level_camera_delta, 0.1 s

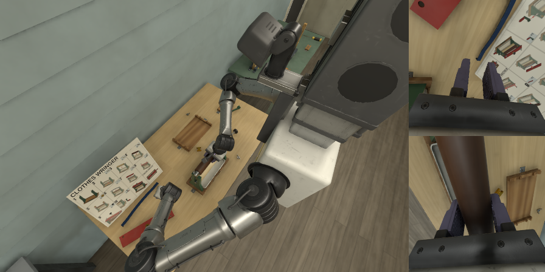R 75 980 482, -33 94 4, -77 -30 56, 43. L -178 1044 277, -39 91 14, -86 -42 29, 24. Base. Camera 1203, 4 85 53, 100 -4 0

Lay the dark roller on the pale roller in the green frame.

R504499503503501498490 L500500500 B500500500
